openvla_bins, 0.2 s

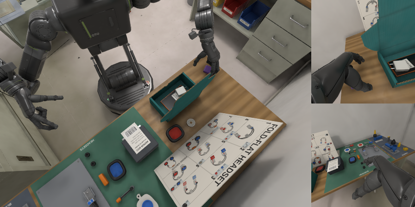R -382 32 629, 72 24 65, 0 94 -35, 96, tips 15 -12 123, 24 105 124, 6 106 125, -10 40 66, -22 39 60. L 234 -170 806, -19 56 81, -73 -63 27, 79, tips 15 0 125, 24 -93 126, 7 -94 125, -10 -40 66, -22 -40 59. Base. Camera 1581, -2 -35 -94

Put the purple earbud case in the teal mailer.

128 128 128 128 128 128 255 128 128 128 128 128 128 128 128 128 128 128 128 128 128 128 148 117 138 115 110 110 211 128 128 128 128 128 128 128 128 128 128 128 128 128 128 128 128 128 128
